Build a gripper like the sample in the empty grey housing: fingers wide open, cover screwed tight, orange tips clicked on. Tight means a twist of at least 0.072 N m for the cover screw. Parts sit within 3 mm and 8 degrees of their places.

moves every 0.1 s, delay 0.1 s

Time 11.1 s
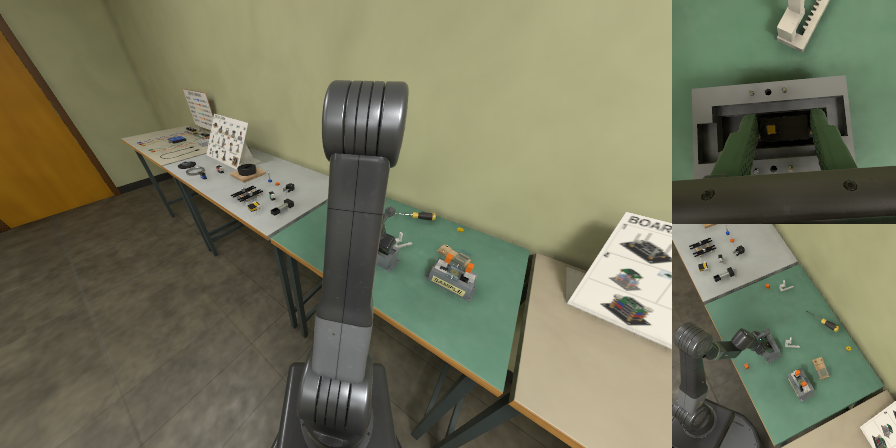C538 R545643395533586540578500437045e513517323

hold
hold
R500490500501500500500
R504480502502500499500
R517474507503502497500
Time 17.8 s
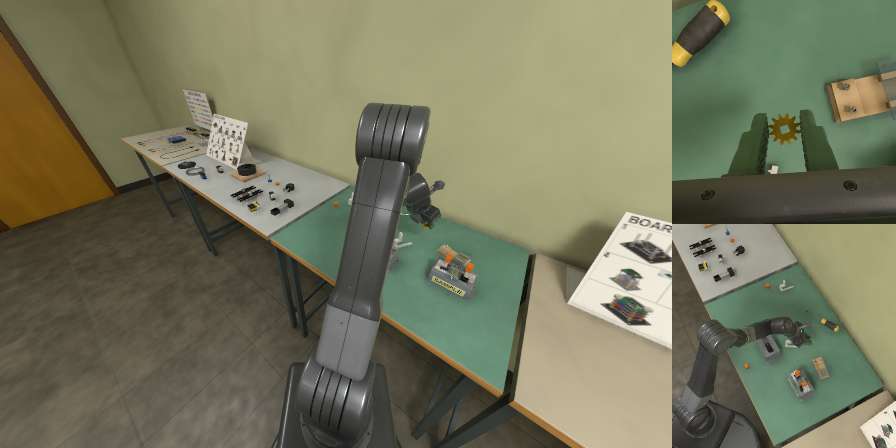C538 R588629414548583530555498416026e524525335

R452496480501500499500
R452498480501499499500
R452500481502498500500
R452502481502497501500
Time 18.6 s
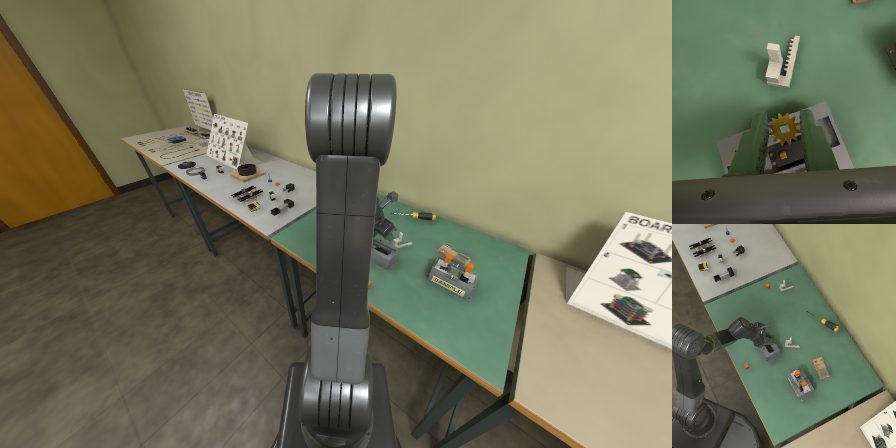C538 R546631397547581535559501419026e507516320

R494510498
hold
hold
hold
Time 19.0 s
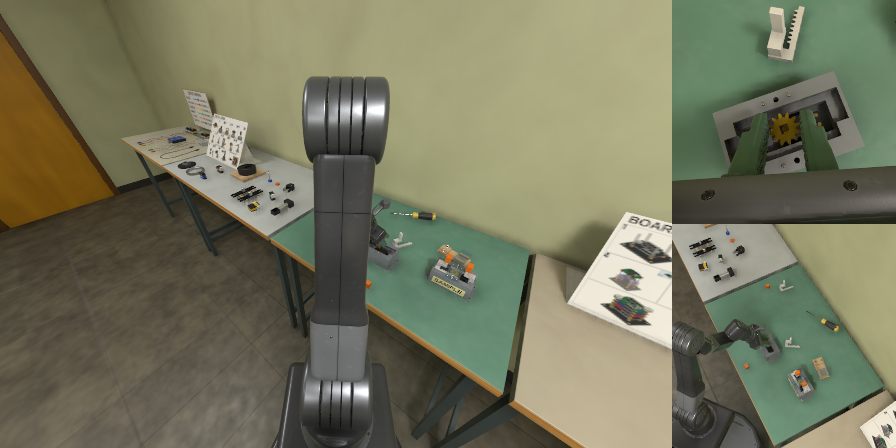C538 R543635396546582534559500419026e506516321

hold
hold
R501500500
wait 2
R500499499
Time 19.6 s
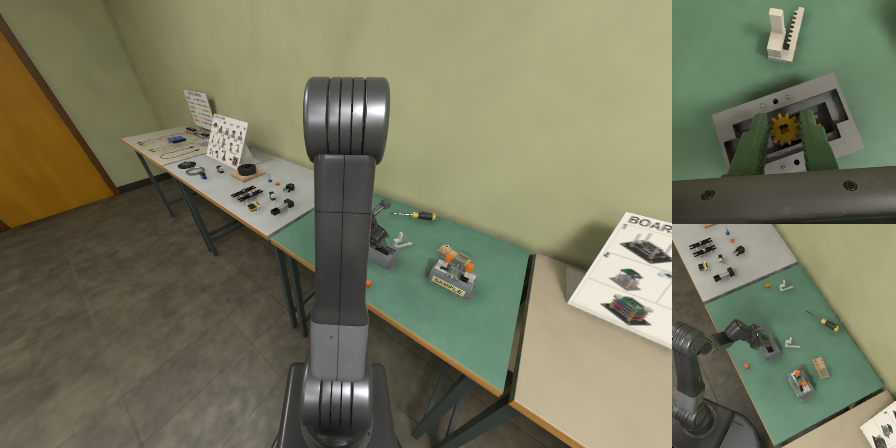C538 R544635397546582534559500419026e507516322

hold
R500500499
R500504499
R500508499
R500509499
R499507499
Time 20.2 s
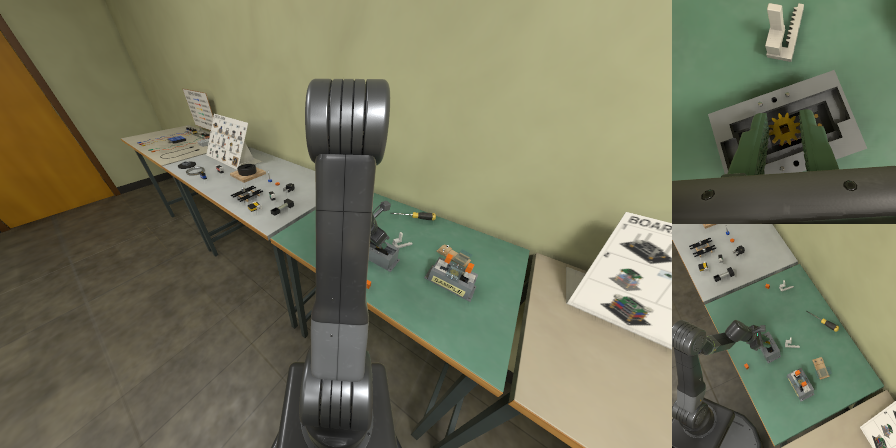C538 R544638397546582534559500419026e507517324

R499504499
hold
hold
hold
R500501499
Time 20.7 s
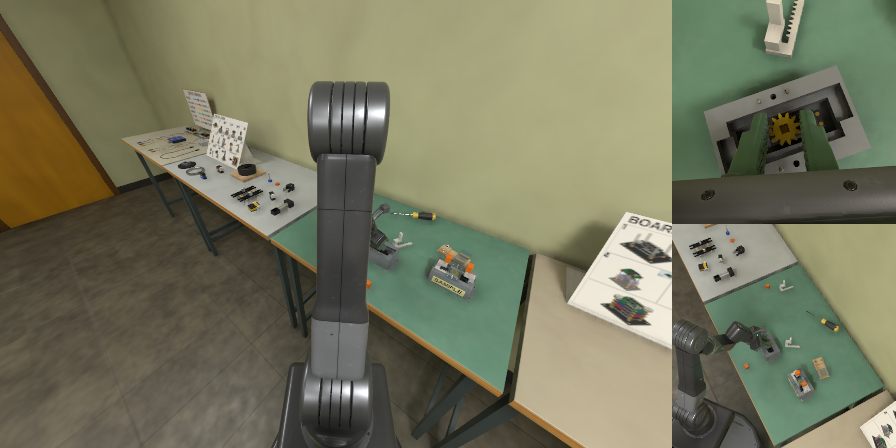C538 R544639397546582534559500419026e507518325

R500503499500500500510
R500502500500500500507
hold
hold
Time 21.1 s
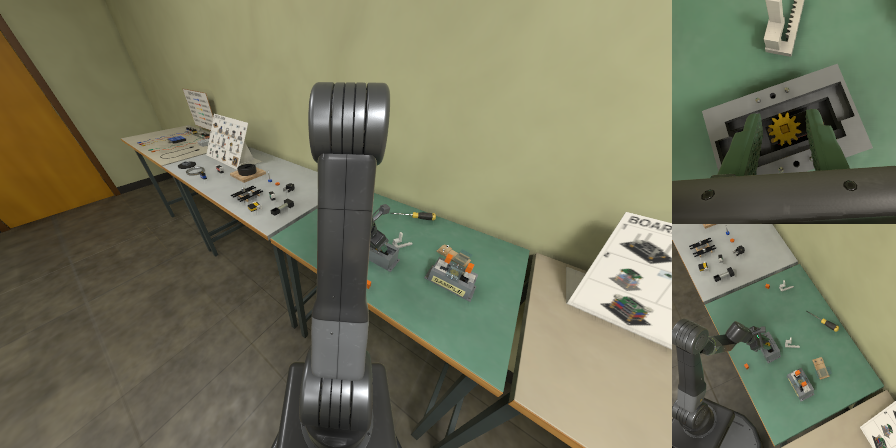C538 R544640397546582534559500419036e508518326

hold
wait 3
R501492500502497500500
R503484501503493500500
R510483504504485500500
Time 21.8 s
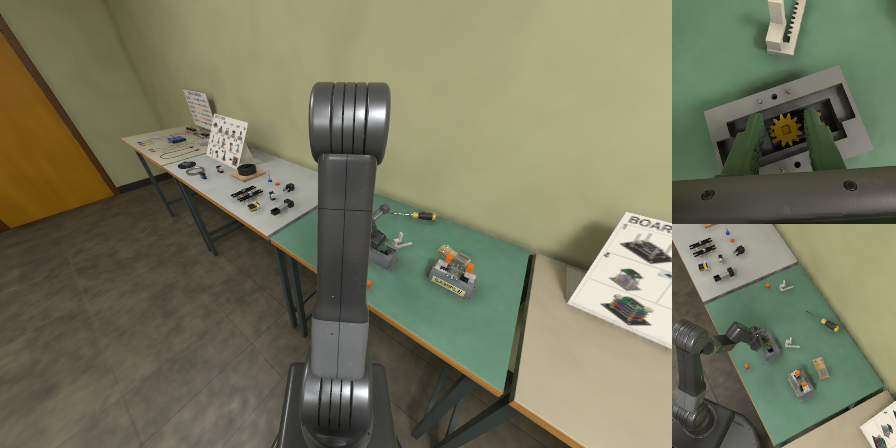C538 R544639397546582535560501420033e508518324

R516487507504476500521
R519493506501472501500
R518497505499472502500
R514498505500476501500
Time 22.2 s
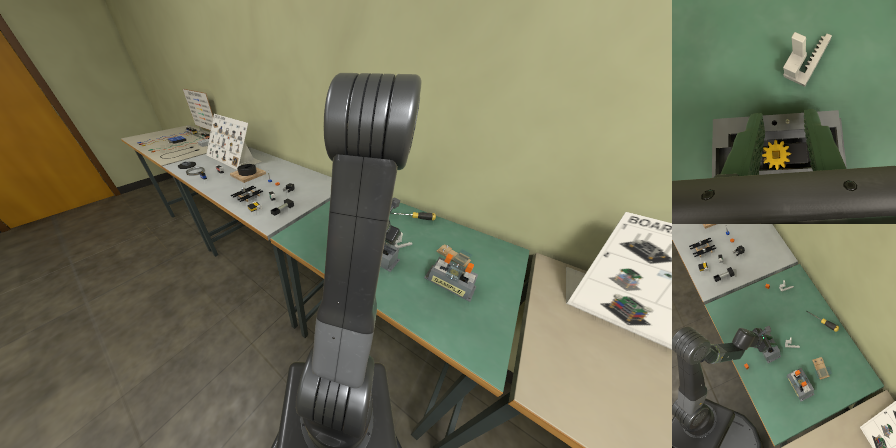C538 R550634400531580550582504443038e515515317

R511499503501481500500
R509499504502484500500
R511499505502483500500
R515500505501478500500
